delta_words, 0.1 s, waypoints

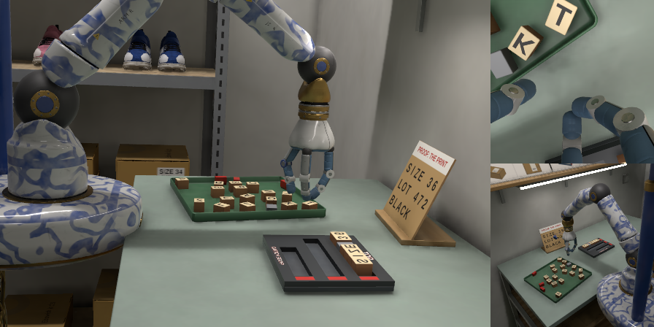R 141 301 1166, 1 100 0, 67 0 -75, 25, tips 0 -45 146, 7 4 146, -8 4 147. Base. Camera 372, 1 21 98, 100 -5 0

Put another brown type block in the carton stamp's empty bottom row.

R left 13 down 7 away 43 cw 8 tipleft 1 close 1t500500500i500500500m501500500 B501500500
